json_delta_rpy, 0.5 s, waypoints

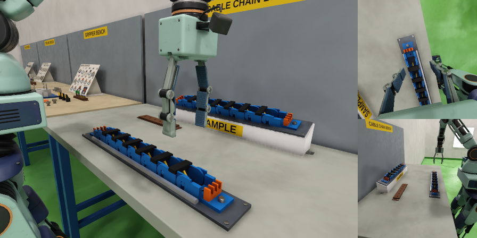R 271 -410 174, 0 0 -100, -100 0 0, 80. Base. Camera -13 -666 282, 69 67 -26, 70 -71 2

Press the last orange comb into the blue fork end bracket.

{"done": true}
